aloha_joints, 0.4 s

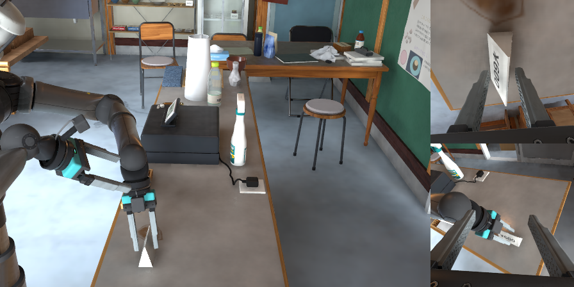R joints 41 67 -19 141 -105 66 49, 392 -122 290, 65 53 -55, 40 -85 -35, 80. L joints 74 22 -90 94 -108 66 167, 431 -50 39, 15 -30 -94, 99 9 12, 38. Torso joints 327. Camera 592 -993 785, 1 90 -43, 100 0 3
[1.293, 0.390, -1.563, 1.641, -1.889, 1.157, 2.919, 0.48, 0.715, 1.170, -0.333, 2.464, -1.838, 1.160, 0.856, 1.00, 0.327]

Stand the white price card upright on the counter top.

[1.386, 0.480, -1.491, 1.783, -1.797, 1.265, 2.950, 0.86, 0.715, 1.170, -0.333, 2.464, -1.838, 1.160, 0.856, 1.00, 0.327]
